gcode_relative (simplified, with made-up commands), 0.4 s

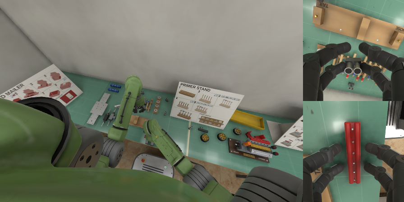R 280 66 15, 0 -1 -100, -100 5 0, 34, tips 18 -25 146, 18 25 146, -18 25 146, -18 -25 147. L 402 190 191, -1 1 -100, -25 97 1, 11, tips 19 15 145, 18 -12 144, -18 -18 146, -18 18 146. Base. Camera 97 18 848, 50 13 -85, 26 -97 0

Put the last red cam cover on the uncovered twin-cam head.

T1 G91 G1 X0.0 Y0.0 Z0.0 A0.0 B0.0 C0.0 S34.7
T2 G91 G1 X0.0 Y0.0 Z0.0 A0.0 B0.0 C0.0 S0.0
T2 M100 (thumb) 0.0 3.0 0.6
T2 M100 (index) 0.0 -3.0 1.4
T2 M100 (middle) 0.0 -3.3 1.5
T2 M100 (ring) 0.0 3.2 1.1
